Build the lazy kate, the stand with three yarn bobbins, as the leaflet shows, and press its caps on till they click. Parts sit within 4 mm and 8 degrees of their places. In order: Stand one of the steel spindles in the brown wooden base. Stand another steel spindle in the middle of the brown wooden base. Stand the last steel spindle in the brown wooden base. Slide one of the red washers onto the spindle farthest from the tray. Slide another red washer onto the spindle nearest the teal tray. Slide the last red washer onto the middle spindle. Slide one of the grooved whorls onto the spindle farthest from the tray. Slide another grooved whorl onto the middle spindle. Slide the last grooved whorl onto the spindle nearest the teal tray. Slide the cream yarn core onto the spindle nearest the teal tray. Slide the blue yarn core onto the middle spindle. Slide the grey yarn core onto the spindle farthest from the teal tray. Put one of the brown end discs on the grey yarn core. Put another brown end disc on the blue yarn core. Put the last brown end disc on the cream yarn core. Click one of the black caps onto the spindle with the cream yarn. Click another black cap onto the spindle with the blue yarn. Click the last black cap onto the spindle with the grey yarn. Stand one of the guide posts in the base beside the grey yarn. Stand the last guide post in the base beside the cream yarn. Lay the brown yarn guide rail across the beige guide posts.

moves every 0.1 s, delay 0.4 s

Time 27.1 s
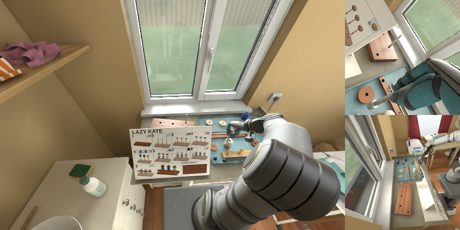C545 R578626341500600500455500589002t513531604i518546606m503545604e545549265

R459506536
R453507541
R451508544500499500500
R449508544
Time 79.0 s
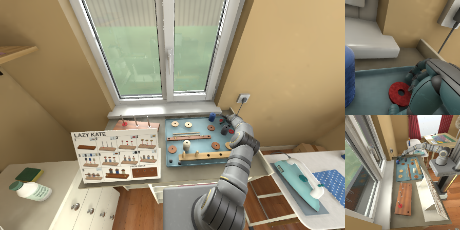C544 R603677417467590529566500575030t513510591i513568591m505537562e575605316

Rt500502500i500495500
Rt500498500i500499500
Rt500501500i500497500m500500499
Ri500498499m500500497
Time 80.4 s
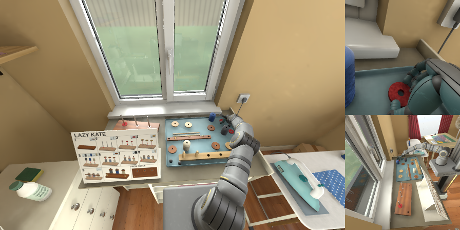C544 R603677417467590529566500575022t514515591i514562591m505537557e575605316

R489438499
R476440497500498500500
R459452494499494501500
R446466492499489501500
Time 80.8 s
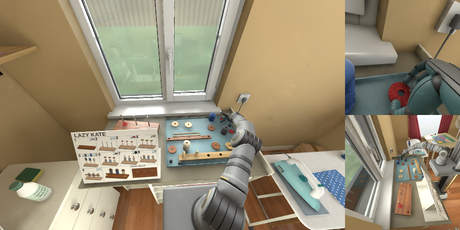C544 R603671417467590529566500575021t514516591i514562591m505537557e574600315

R436479491499487501500
R433486491500487500500e487472487
R430489491500487500500i501495499
R431491491500487500500
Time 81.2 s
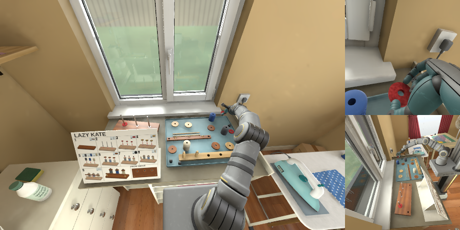C544 R597651416467590529564499577021t514516591i514562591m505537557e570585312

R430491491500487500500t500503499i501494499m500500499
R431491491499488500500t499503499i500495499
R431490491499488500500t499501499i500496499
R431490491499488501500
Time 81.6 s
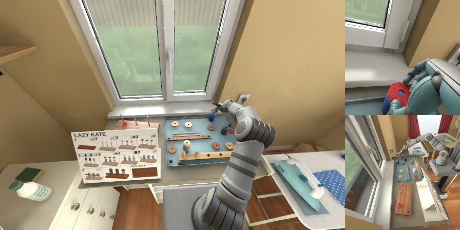C545 R575647408463590523553500585021t514516591i514562591m505537557e565576303

R431491491500488501500m500500501
R431491491500488501500
R430490491500488500500
R430490491500488500500
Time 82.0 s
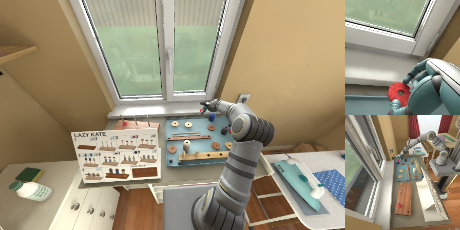C545 R551644405460590518540500592021t514516591i514562592m505537556e558570301

R430491490500488500500
R431491491500488500500
R432490491500488500500
R432490491500488501500
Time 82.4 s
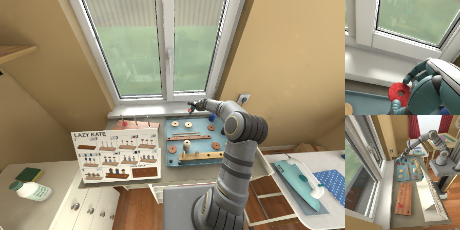C545 R528641402458590512527500596021t513515591i514562592m505537557e551566300

R431491491500488501500
R431491491500488501500
R431491491500488500500
R432490491500488500500
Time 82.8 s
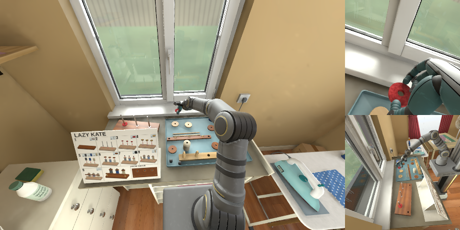C545 R505638399457590506514500599021t513515591i514562592m505537557e543565300

R435491491500489500500
R441492492500490500500
R454499493500492500500
R468505495500494501500
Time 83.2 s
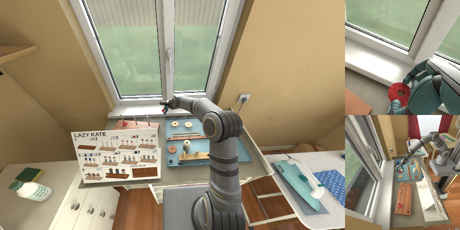C545 R482635395456590500500500600021t513515591i514562592m505537557e535566302

R483507498
R493505499
hold
hold
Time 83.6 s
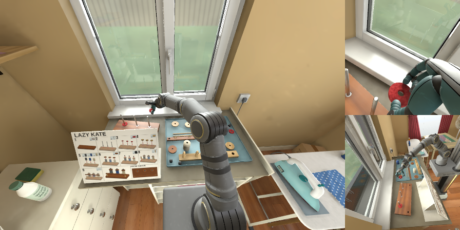C545 R462632392457590494488500599021t513515591i514562592m505537557e526570304

hold
hold
hold
R502499500
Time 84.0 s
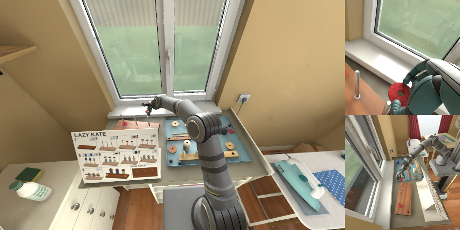C545 R457634391456590493485500599021t513515591i514562592m505537557e525571305

R503499500
hold
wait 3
R496509499501500501500
R492519499502500502500
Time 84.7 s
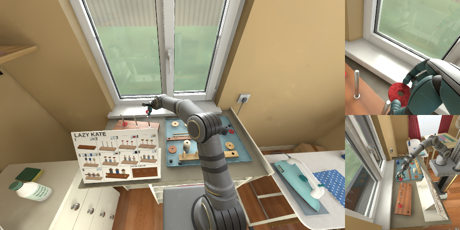C545 R458634391456590493485500599021t513515591i514562592m505537557e525571305

R491525498503500502500
R493523499503500502500
R496519499
R498516499
R500511500
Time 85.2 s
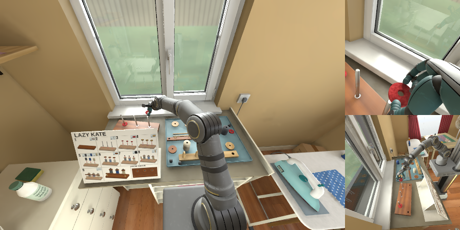C545 R456637391455589494485499599021t513515591i514562592m505537557e524572306

hold
hold
hold
R501513500
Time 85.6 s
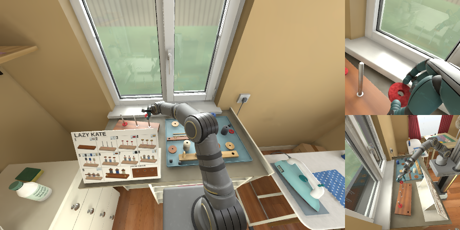C545 R454644391454589496485496599021t513515591i514562592m505537557e523574307

R501527500
R501543500
R501550500
R501551500
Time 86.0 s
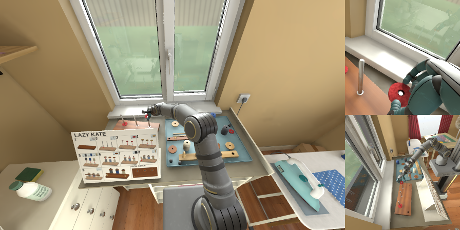C545 R454646391454589496485496599021t513515591i514562592m505537557e523575308

R501547500
R500538500
R500527500
R501515499
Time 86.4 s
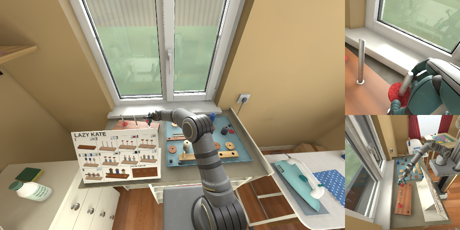C545 R454659391454589496485497599021t513515591i514562592m505537557e522580311

hold
hold
R501500500
hold
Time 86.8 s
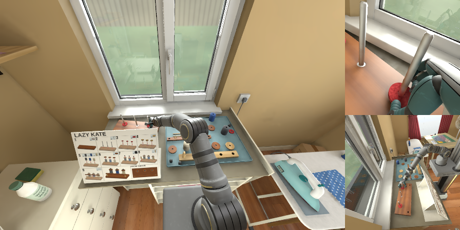C545 R454672391454589496485496599021t513515591i514561592m505537557e520587315

hold
Rt500501500i500498499
Rt500501500i500499500
Rt500499500i500501500
Rt500498500i500502500
Rt498497500i500503500
Rt498496500i499504500
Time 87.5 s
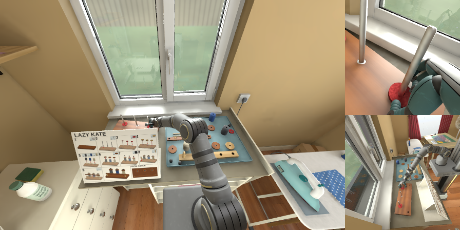C545 R454672391454589496485496599021t514515590i514561592m505537557e520588315

Rt499498500i499504500m500500503
Rt501499500m500500504
Rt501500500m500500504
Rm500500503
hold
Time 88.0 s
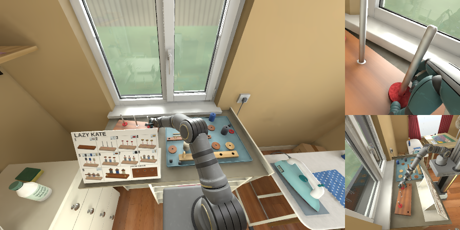C545 R454673391454589496485496599026t512513591i513564592m505537557e520588315

Ri500500499
hold
hold
R501488500
R505477500
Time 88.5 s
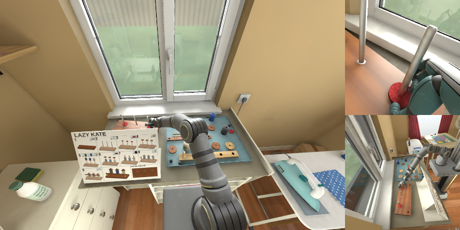C545 R454673391454589496485496599028t513512591i513567591m505537562e520588315

R521472499500502500500
R541474498499504500500
R558480497499505500500
R567483497499505500500
R570486496499506500500
R571487496499506500500
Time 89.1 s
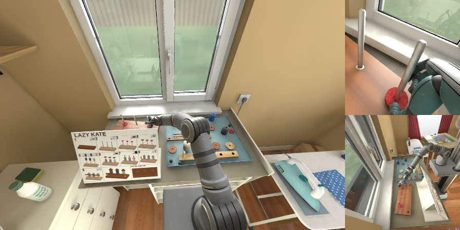C545 R456667391454589497486496599028t513512591i513567591m505537562e522584314

R571487496499506500500
R572487497499506499500
R572487497499505499500
R571487497499505499500
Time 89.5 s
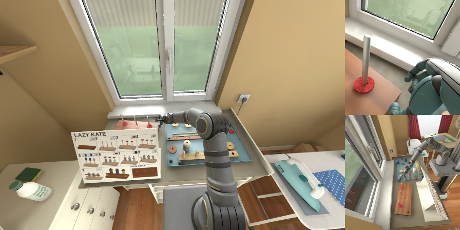C545 R476661390454589499492497600028t513512591i513567591m505537562e536576311

R571488496499506500500
R571488496499506500500
R571487496500506500500
R571487497500506500500e541505474
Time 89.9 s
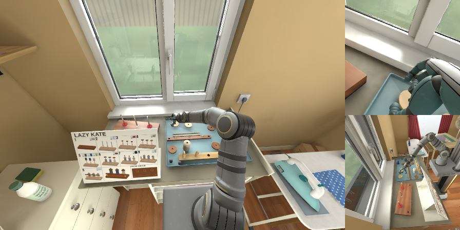C545 R500657389455589502499498600028t513512591i513567591m505537562e551571305

R571487497499506500500e538507474
R571488497499506500500
R571488497499506500500
R570488496499506500500
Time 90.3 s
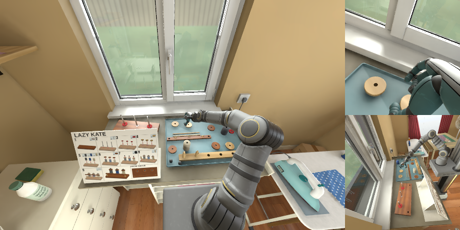C545 R523653388455589504506498600028t513512591i513567591m505537562e566570297

R570487496500506500500
R570487496500506500500
R571487497499506500500
R571488497499506499500
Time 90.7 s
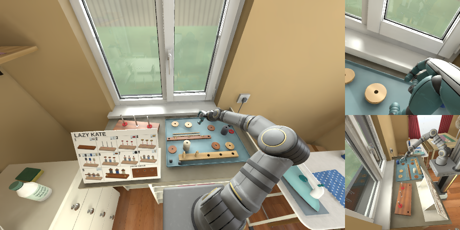C545 R547649387456589507513499599028t513512591i513567591m505537562e578573289

R571489497499506499500
R570493496499507499500
R569502496500508500500e515522498
R566513497500508500500e516527501
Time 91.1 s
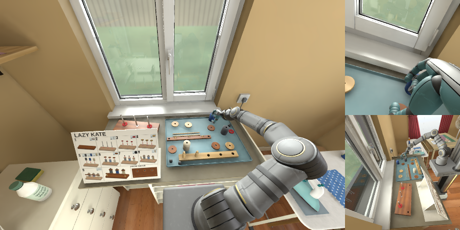C545 R570645386456589510520499598028t513512591i513567591m505537562e585577282

R557531497e517535505
R546546498e515540508
R530559499e512542509
R517563500500501499500e509539509
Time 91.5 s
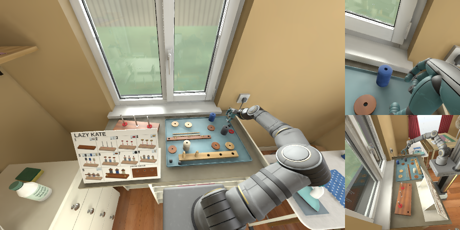C545 R594642385457590512527500596028t513512591i513567591m505537562e589582280

R507556500e506532506
R502545500e504525506
R500528500e502516503
R499514500e501508501
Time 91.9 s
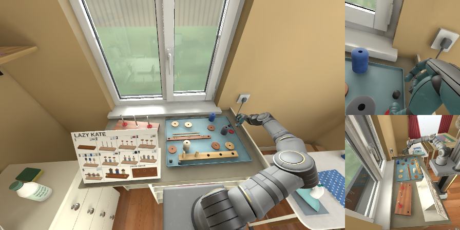C544 R611653389458589514531500595028t513512591i513567591m505537562e595593287

Re501503501
hold
hold
hold
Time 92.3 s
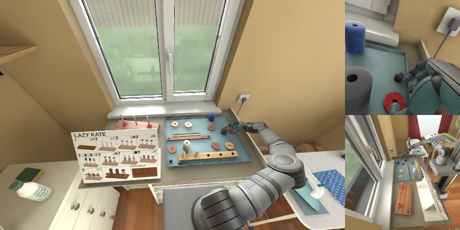C544 R613670389458590514532500595028t513512591i513567591m505537562e597602289

hold
hold
R498499500
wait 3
R499508501
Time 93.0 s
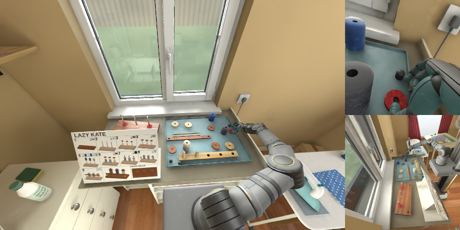C544 R613671389458590514532500595028t513512591i513567591m505537562e597603289

R499515501
R499519501
R500517500
R500512500
hold
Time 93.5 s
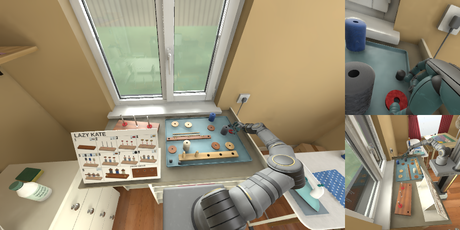C544 R612671389458590514532500595028t513512591i513567591m505537562e597603289

hold
Rt500503500i500497501
Rt501505500i501495501
Ri501495500
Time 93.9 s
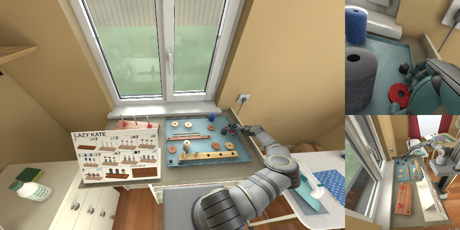C544 R612677389458590514532500595028t513512591i513567591m505537562e597607290

Ri501495500
Rt500498500i500499499
Rt499501499i500497499m500500499
Rm500500497
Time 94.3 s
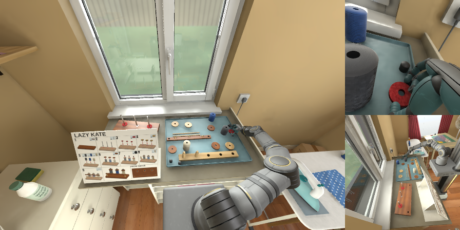C544 R612677389458590514532500595025t513514591i513565592m505537562e597607290

Rt500503499i500497499
Rt500504500i500496500m500500497
Rm500500497
Rt500502500i500498500
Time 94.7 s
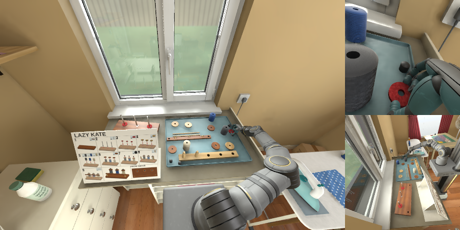C544 R612677389458590514532500595023t514514591i514562591m505537562e597607290

Rt500502499i500497499m500500498
Rt500503499
R500496500m500500499
R500488500i500496499m500500498
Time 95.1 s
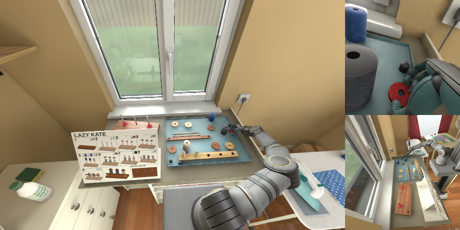C543 R612670390459590515534500594022t513515591i514562591m505537558e595600291

R500478501i500497499
R499470501t500501499i500498500m500500499
R499463501m500500501
R500455500499499500500m500500502
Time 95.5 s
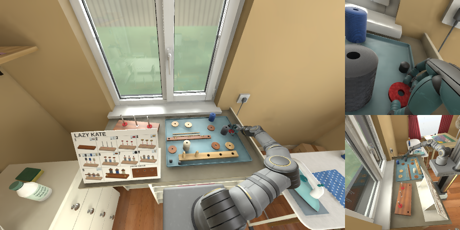C543 R612670390459590515534500594022t513515591i514562591m505537556e595600291

R500453500
R500456500t500502500i500496499
R499467500500500500500
R499481500
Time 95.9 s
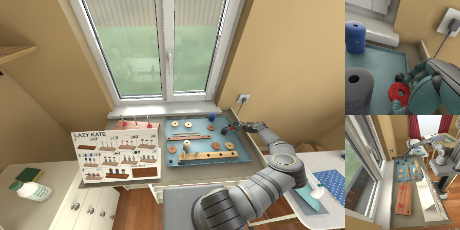C544 R612667389458590514532500595022t513515590i514562592m505537555e597601289

hold
R500498500
hold
hold
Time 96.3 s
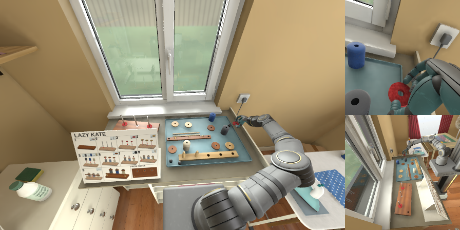C544 R612653389459590514532500595022t513515591i514562592m505537557e595593288

B500503500
B500511500
B500523500
B500535500
B500546499
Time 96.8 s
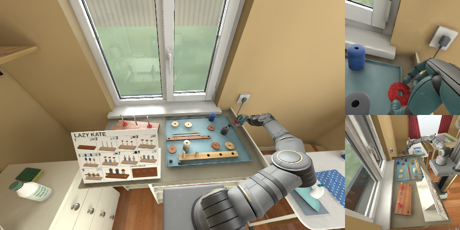C544 R612652389458590514532500595022t513515591i514562592m505537557e595592288

B500555499
B500562499
B500566500
B501568500
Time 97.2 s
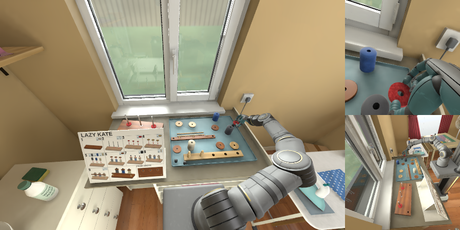C544 R609654388458590514532500595022t513515591i514562592m505537557e593594287

B501567499
B500564499
B500559499
B500551500
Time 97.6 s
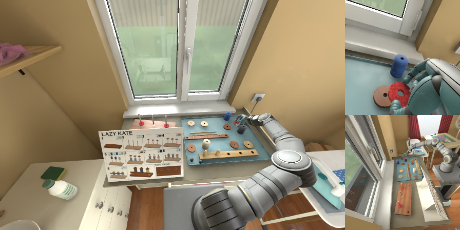C545 R608654386458590514532500595022t513515591i514562592m505537557e594594285

B500540500
B500529500
B500517500
hold
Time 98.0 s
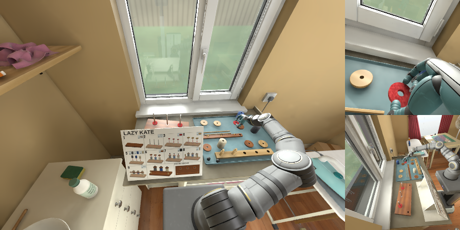C544 R611653388459590514532500595022t513515591i514562592m505537557e596593287

hold
hold
hold
hold
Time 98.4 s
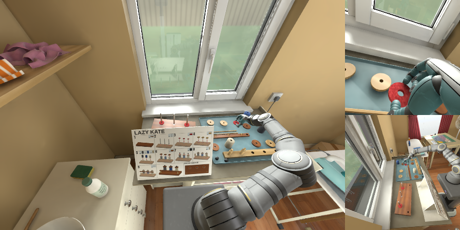C544 R612651392459590513531500595022t513515591i514562592m505537557e596591291

R488497502500499500500
R476494504500497500500
R459490506500495500500
R448488508500493500500
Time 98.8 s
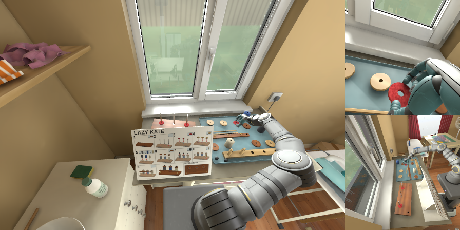C544 R613653387458590514532500595022t513515591i514562592m505537557e595593285

R439487509500492500500
R435487509500492500500
R434487509500491500500
R434486509500491500500t501503499
